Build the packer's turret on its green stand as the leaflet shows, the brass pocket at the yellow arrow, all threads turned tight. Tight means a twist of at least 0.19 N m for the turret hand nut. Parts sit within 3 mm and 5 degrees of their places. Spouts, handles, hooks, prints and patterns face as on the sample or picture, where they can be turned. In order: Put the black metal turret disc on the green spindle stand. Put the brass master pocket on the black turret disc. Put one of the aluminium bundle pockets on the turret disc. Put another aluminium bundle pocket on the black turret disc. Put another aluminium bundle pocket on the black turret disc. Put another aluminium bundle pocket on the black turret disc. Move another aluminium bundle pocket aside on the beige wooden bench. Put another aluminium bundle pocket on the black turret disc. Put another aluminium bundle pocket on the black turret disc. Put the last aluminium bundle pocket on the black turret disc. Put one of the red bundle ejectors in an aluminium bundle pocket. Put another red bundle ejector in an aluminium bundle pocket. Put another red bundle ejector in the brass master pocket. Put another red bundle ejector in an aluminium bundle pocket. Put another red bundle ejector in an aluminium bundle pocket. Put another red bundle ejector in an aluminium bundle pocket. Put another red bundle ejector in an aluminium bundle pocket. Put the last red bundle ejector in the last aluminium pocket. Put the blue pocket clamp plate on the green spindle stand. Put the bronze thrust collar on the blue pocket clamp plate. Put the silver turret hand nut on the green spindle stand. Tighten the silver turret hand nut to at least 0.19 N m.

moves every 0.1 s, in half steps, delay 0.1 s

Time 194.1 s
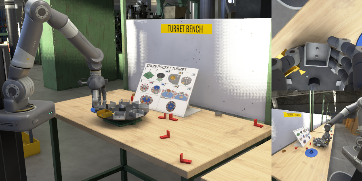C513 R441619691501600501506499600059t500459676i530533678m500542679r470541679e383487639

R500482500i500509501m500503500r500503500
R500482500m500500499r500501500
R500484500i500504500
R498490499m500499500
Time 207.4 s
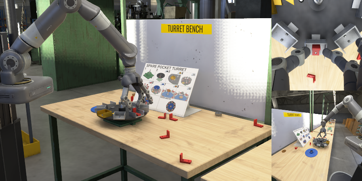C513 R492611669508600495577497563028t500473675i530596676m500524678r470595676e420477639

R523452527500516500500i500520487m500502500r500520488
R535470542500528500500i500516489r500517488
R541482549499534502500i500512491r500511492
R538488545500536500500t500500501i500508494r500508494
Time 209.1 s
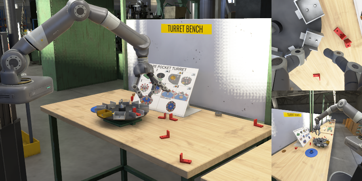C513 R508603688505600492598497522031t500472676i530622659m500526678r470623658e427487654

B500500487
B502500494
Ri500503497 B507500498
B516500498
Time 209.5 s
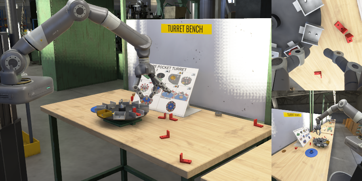C513 R509603683504600492598497519031t500472676i530621660m500526678r470623658e428487651

B525500495
Ri500503497 B534500493
B542500492
B548500491
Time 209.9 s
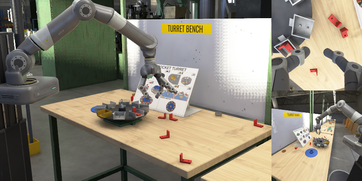C513 R519603677505600492598497518031t500472676i530620661m500526678r470623658e437487647

Ri500503497 B554499489
R501500498 B560499488
Ri500503497 B564499489
Ri500503497 B566499489
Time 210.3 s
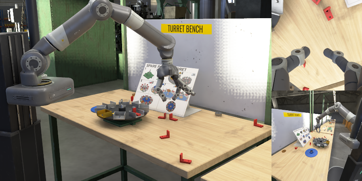C513 R542603663504600491599497514031t500472676i530619662m500526678r470623658e459487635

Ri500503497 B568499488
Ri500503497 B569499488
Ri500504496 B569499487
B567499488
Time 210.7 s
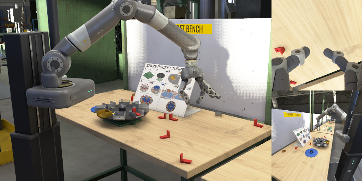C513 R571603644504600491599497511031t500472676i530616664m500526678r470623658e487487620

Ri500506495 B564499489
B560500490
B554500490
Ri500505496 B548500490
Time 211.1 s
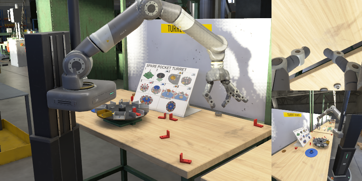C513 R597603626503600491600497507031t500472676i530617663m500526678r470623658e512487604

Ri500505496 B541500491
Ri500505496 B533500493
Ri500504496 B525500494
B516500497
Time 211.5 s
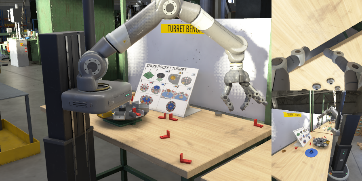C513 R614603613503600491600497505031t500472676i530622660m500526678r470623658e529487594

B507500499
hold
hold
hold
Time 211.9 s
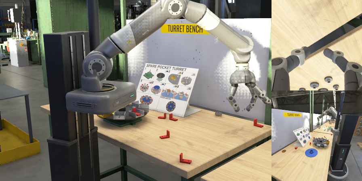C513 R618603610503600491600497504031t500472676i530624657m500526678r470623658e533487591

hold
R503486504t500506500m500496501r500501499
R506472510500502500500
R522478528504512500500m500495500
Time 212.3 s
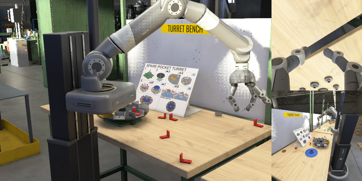C513 R618602610503600491600497504029t500473676i530624657m500525678r470623658e532487591

R537496547509522500500t500503499m500496499
R542514556509528500500t500507497i500496504m500489496r500499500
R540524555510532498500t500503499i500500501m500497499r500502498
R538526550512534497500t500505499i500496504m500493498r500501499
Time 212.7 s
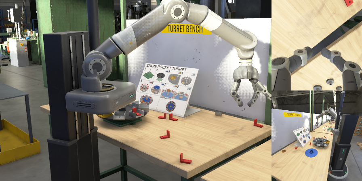C513 R625600619502600496599497489016t500479675i530624657m500518677r470621660e536493595

R538524545513532495500t500497501i500501499m500504502r500505496
R536524544512532494500i500502498
R534524545512532494500r500505496
R532524544510532494500t500498501i500503497
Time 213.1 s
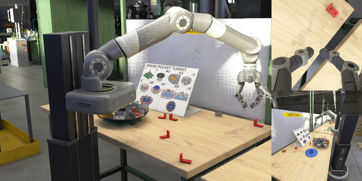C513 R633606630504600503593498464014t500480675i530622660m500518677r470622659e542503600

R533524543511532492500i500504497
R534524545511534492500
R535524546511534492500i500502498r500502498
R536528549509532491500
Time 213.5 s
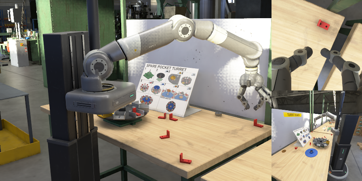C513 R640611640510599509581497442018t500478676i530624658m500519678r470623659e544512605

R536532549509530491500
R530540543509528491500
R525546532506522492500
R515542519503514495500
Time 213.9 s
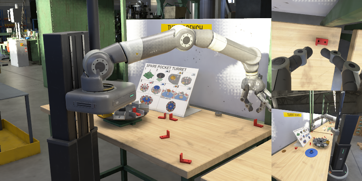C513 R648619651518598512565498424018t500478676i530625657m500519678r470623659e546523611

R507532508
R502516501501502498500
hold
hold
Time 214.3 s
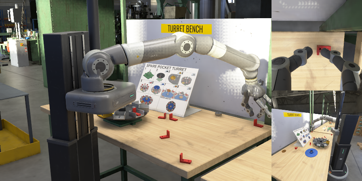C513 R650626653520597512560497420018t500478676i530625657m500519678r470623659e547529613

hold
R500500496500502500500
R498502490
R500516491501502498500
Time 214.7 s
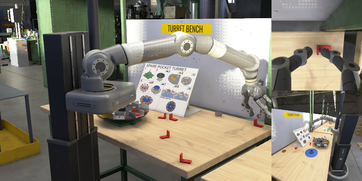C513 R650626653521597512559497420018t500478676i530625657m500519678r470623659e547529613

R499530497
R500528500
R500518500
hold
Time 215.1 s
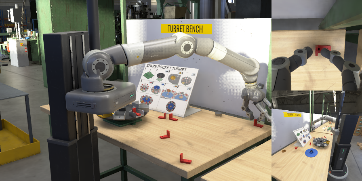C513 R650631652521597512559497419018t500478676i530625657m500519678r470623659e547530613

hold
hold
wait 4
Rt500505500m500495500r500502498
hold
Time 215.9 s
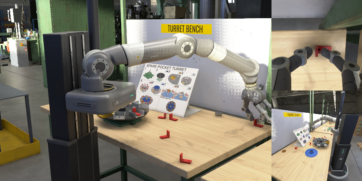C513 R650632652522597512559497419018t500478676i530625657m500519678r470623659e548531613

Rt500505500m500495500
Rt500505500m500495500
Rt500505500m500495500
Rt500505500m500495500
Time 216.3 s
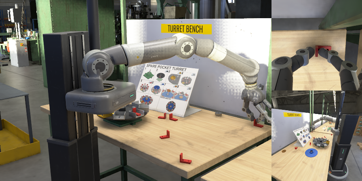C513 R650632652522597512559497419007t500484676i530625657m500514678r470622660e548531613

Rt500501499m500499499
Rt500506497i500497503m500489495r500501499
Rt500512494i500493506m500480490r500497502
Rt500516492i500493506m500475487r500494505
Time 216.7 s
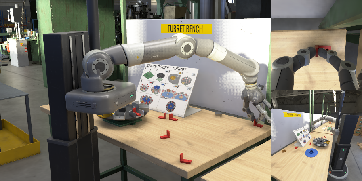C513 R650632652522597512559497419002t500486676i530624657m500511678r470622660e548531613

R500490500i500492506r500493506
R500478500i500492506r500494504
R493460501i500492506r500495503
R480446504499496502500i500492505r500495503
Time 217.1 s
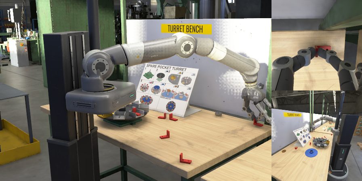C513 R650629652522597512559497419000t500487675i530615665m500510677r470612668e547529612

R461444512499492502500i500492505r500493504
R434456521500486500500i500492504r500493504
R413470529500480500500i500492504r500493504e465400485
R400478532500476500500i500493504r500494503e467412486
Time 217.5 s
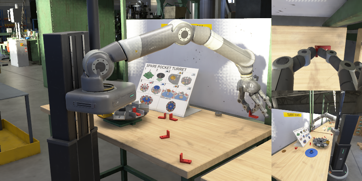C513 R642619655521597513563497423000t500487675i530605671m500510677r470604672e543512611

R398484533499472502500i500493503e461422488
R397486534499470502500e463434489
R397486534499470502500r500497501
R398486533499468502500
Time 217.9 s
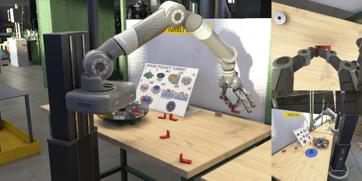C513 R619615662519597517578496437000t500487675i530596676m500510677r470599675e535494609

R397486534501466503500r500497501
R397486534501464503500
R397486534500464500500
R397486534500464500500
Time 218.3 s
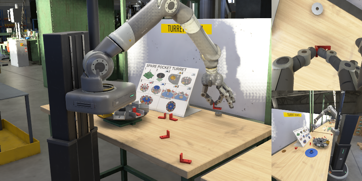C513 R597612670514597521591496459000t500487675i530595676m500510677r470595676e527483607

R397486534501464503500
R399486534501462503500
R399486534499462502500
R398484535499462502500
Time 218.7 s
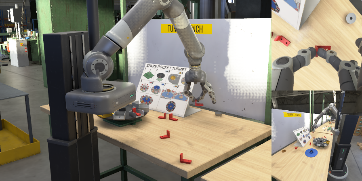C513 R574609677508597525599496486000t500487675i530595676m500510677r470595676e520475605

R398484537501462503500
R397486534501464503500
R398486533502464501500e482484500
R397486534500464500500e484488501
